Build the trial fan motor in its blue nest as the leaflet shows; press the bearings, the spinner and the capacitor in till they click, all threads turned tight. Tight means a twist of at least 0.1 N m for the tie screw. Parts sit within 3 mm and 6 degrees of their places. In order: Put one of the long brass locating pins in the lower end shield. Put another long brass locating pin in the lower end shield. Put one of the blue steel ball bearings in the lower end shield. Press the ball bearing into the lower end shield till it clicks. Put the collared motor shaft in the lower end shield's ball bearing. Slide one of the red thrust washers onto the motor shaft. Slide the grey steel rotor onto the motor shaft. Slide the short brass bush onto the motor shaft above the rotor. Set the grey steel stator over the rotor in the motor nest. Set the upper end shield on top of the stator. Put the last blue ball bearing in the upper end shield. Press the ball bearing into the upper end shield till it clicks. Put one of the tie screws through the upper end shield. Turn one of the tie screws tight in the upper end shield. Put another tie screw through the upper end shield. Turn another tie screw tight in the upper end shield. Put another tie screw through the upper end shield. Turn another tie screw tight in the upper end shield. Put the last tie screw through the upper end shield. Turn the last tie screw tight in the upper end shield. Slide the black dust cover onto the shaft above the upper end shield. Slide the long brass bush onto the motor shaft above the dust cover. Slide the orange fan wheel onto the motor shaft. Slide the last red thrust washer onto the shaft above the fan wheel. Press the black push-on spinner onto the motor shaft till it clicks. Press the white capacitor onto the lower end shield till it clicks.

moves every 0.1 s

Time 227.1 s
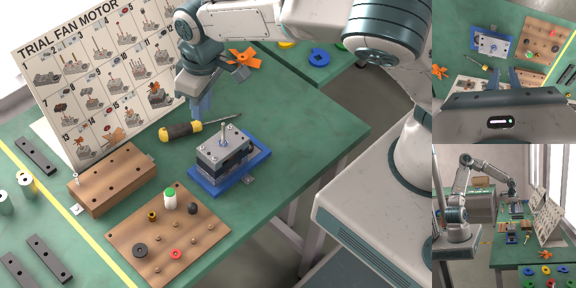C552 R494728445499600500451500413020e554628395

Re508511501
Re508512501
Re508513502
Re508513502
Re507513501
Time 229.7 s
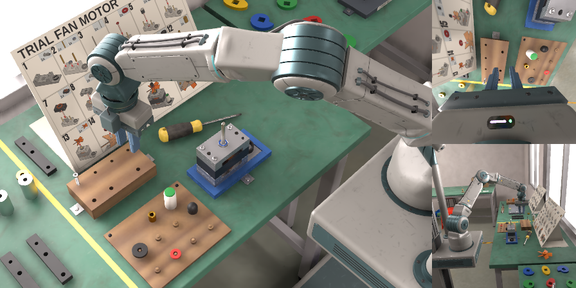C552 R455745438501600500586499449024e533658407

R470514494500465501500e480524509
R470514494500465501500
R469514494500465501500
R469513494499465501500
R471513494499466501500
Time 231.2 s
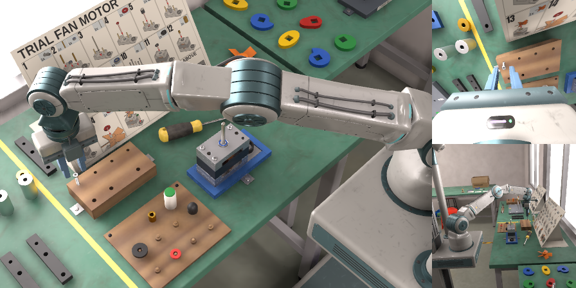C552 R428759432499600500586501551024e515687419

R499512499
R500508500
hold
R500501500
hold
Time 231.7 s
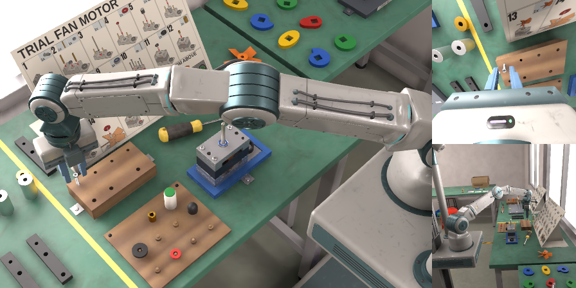C552 R428762432499600500586501551024e514688419

R500500500500500500476
hold
R500499501
hold
hold
hold
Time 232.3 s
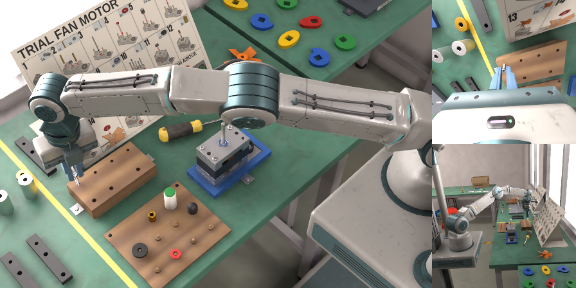C552 R428762432499600500586501551009e514689419

R501490500
R501479500
R501470500
R501468501
R504471500500497500500
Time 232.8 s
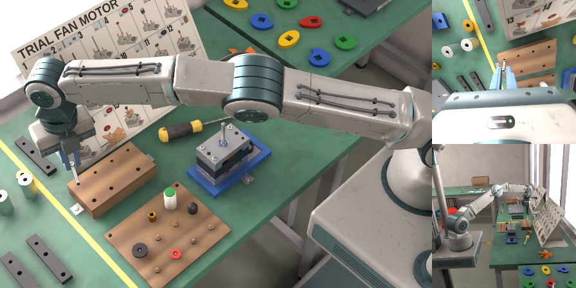C552 R428751432499600500586501551009e516684420

R510477499500493500500
R519483498500484500500
R528486497500474499500e522460489
R536487497500468499500e527456490
R539488496500465500500
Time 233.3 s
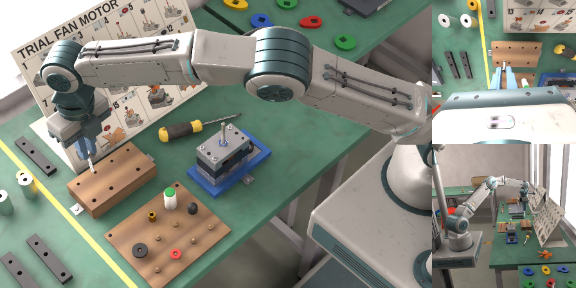C552 R440742431499600500562501579009e526666416

R541488497500464500500
R541487498500464500500
R540488499500464499500
R540489500500464499500
R540491501500464500500
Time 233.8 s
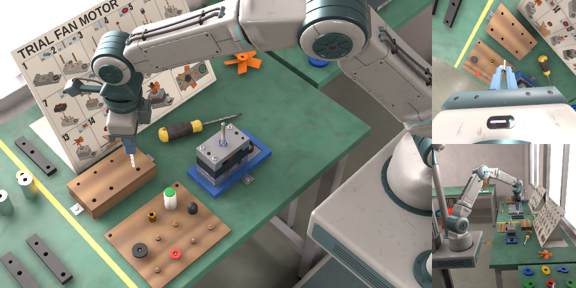C552 R462736430499600499498501600009e544645418

R541492502500464500500
R541493504501464500500
R541494506501464500500
R542496508500464499500
R543497510500464499500
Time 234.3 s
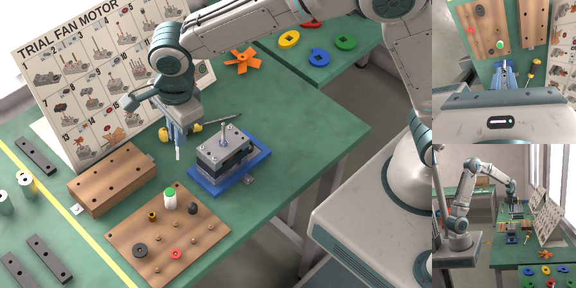C552 R485732432499600500435500576009e562633424

R542498512500465500500
R541499513500466500500
R538501512500468500500
R533502512500471500500
R530503515501471500500
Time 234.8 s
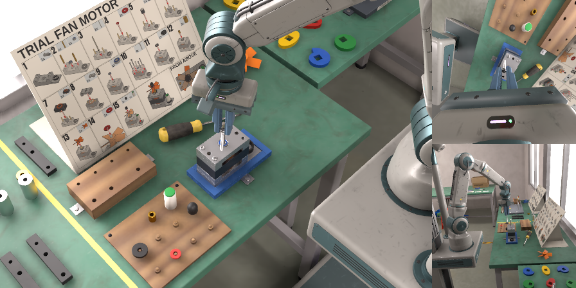C552 R506732438499600499403499525009e580626427

R526504518501471500500
R519505519500479500500
R511506520500489500500
R505507520500495500500
R502507518
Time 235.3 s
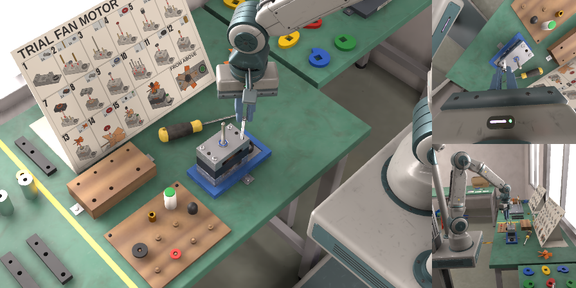C552 R515736448499600500400499492009e584625429

R500504511
R499501504
hold
hold
hold
R501502500500500499500
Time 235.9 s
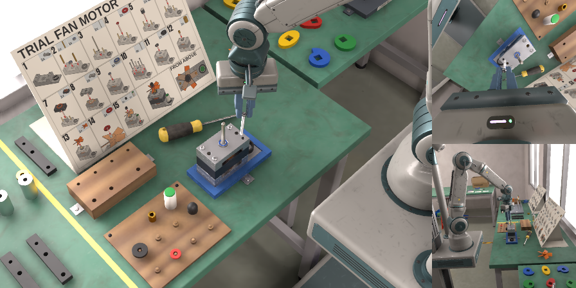C552 R515737451499600500400499492009e583625430

R501505500500500498500
R501506500500500497500
R501505500
R501505500501500499500
R501506500e494501497
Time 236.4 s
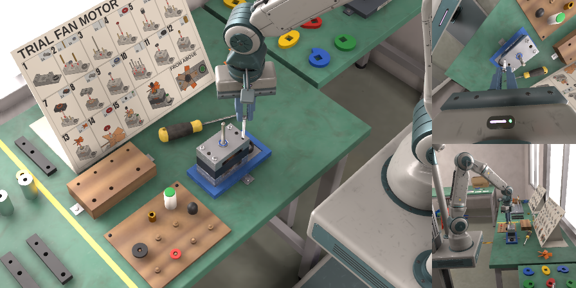C552 R516739451502600500400502492009e580626431

R500506500e494501497
R500505499
R500505500
R500505500
R499506500
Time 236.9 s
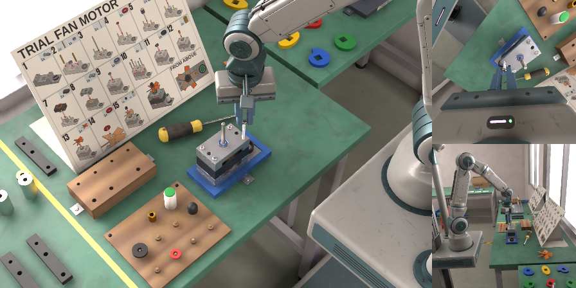C552 R515742451503600501400503492009e578627430

R500506500
R500506501
R500505501
R500505500
R500505499
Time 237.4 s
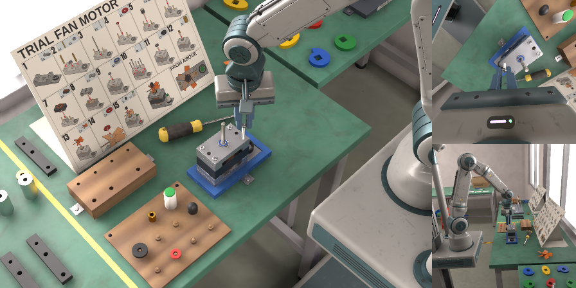C552 R515746451503600501400503492009e575627431

R500506499
R500506500
R500506500
R500505500
R500505500
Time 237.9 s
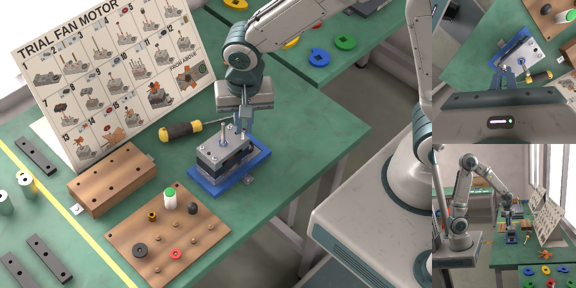C552 R515749451503600501400503492009e573628431

R500505500
R500506500
R500506500
R500505500
R500505500
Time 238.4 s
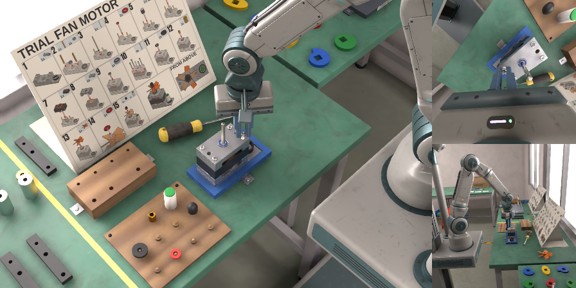C552 R515752451503600501400503492009e571629432

R500506500
R500506500
R500505500
hold
R500500500
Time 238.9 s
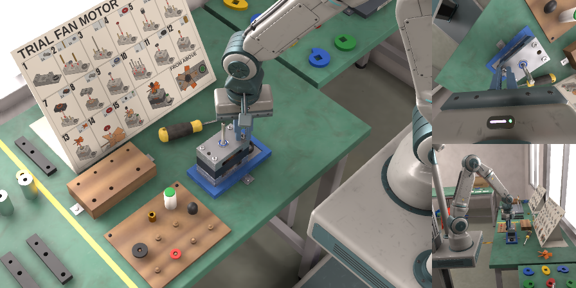C552 R515754451503600501400503492009e569630432

hold
hold
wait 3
R500500500499524502500
R500500500499549503500
R500500501500557502500
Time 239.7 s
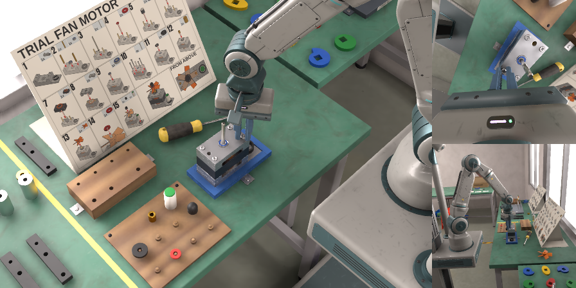C552 R515754451500600499404500528009e570630431

R500500501501557500500
R500500501500558500500
R500500501500558500500e496501488
R500500501500557499500
R500500501500558499500
